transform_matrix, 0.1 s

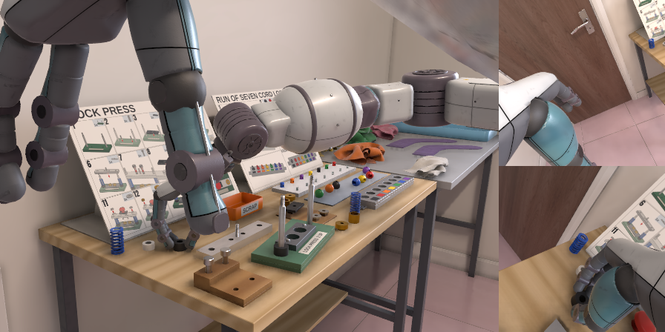R 910 -60 22, 0 0 -100, 97 24 0, 19, tips 22 39 153, 33 77 154, 9 78 155. L 598 428 306, 0 0 -100, -100 0 0, 119, tips 22 14 152, 30 -130 154, 6 -130 154. Base. Camera 396 625 387, 45 -86 -24, -88 -47 2
right matrix: -0.241 0.970 0.000 0.910 0.970 0.241 -0.002 -0.060 -0.002 0.000 -1.000 0.022; gripper: 0.019; thumb: 0.022 0.039 0.153; index: 0.033 0.077 0.154; middle: 0.009 0.078 0.155
left matrix: 0.001 -1.000 -0.001 0.598 -1.000 -0.001 0.000 0.428 0.000 0.001 -1.000 0.306; gripper: 0.119; thumb: 0.022 0.014 0.152; index: 0.030 -0.130 0.154; middle: 0.006 -0.130 0.154
base: 0.000 0.000 0.000

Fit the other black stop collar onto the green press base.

right matrix: -0.241 0.970 0.000 0.909 0.970 0.241 -0.002 -0.060 -0.002 -0.001 -1.000 0.029; gripper: 0.004; thumb: 0.022 0.046 0.151; index: 0.033 0.075 0.153; middle: 0.009 0.073 0.153
